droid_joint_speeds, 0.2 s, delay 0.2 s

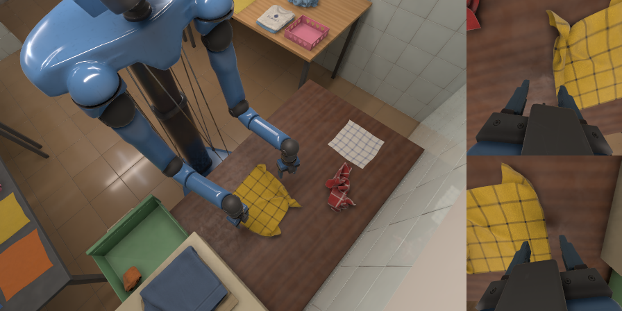R joints -11 7 94 0 -93 1, 505 -132 105, 14 2 -99, 17 -99 0, 60. L joints -2 7 95 3 -94 -23, 507 186 106, 12 -6 -99, -43 -90 0, 60. Torso joints 772. Base. Camera 686 -232 1232, -35 24 -90, 70 71 -8

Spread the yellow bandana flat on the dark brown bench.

[0.00, -0.01, -0.01, 0.00, 0.02, 0.00, 0.36, 0.00, 0.00, -0.02, 0.00, 0.02, -0.01, 0.37, 0.007, 0.000, 0.000, 0.00]
